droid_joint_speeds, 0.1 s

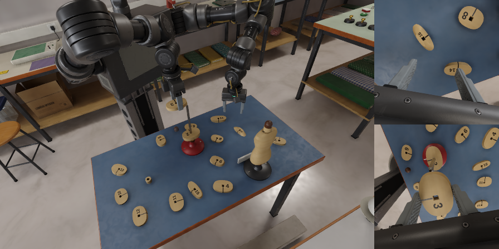R joints 120 5 -100 128 -65 19 -35, 349 -38 312, 0 0 -100, 94 -35 0, 58. L joints 100 32 -125 120 -60 -7 -67, 431 240 123, 0 0 -100, -87 -50 0, 73. Torso joints 763. Base. Camera 861 -409 809, -56 44 -71, 70 71 -11

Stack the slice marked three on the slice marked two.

[0.08, -0.26, -0.11, -0.37, 0.12, 0.08, -0.11, 0.51, 0.01, -0.01, 0.00, 0.02, -0.01, 0.00, 0.02, 0.34, -0.002, 0.000, 0.000, 0.00]
